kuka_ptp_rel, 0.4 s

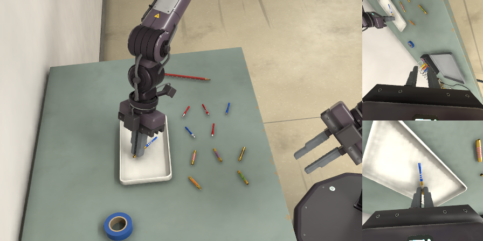R joints 81 66 -106 77 -47 -2 101, 560 -460 26, 31 0 -95, -1 100 0, 6. L joints 130 6 -145 124 -6 -40 -163, 487 -49 199, 66 -49 -57, 8 80 -60, 24. Torso joints 764. Camera 1111 234 955, -52 -50 -69, -65 76 -7

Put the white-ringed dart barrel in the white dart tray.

R: PTP_REL {A1 -0.53, A2 -0.40, A3 -0.03, A4 -0.72, A5 0.50, A6 0.28, A7 -0.16}
R: GRIP(20.7)
L: PTP_REL {A1 0.01, A2 -0.02, A3 0.03, A4 0.00, A5 -0.05, A6 0.00, A7 0.05}
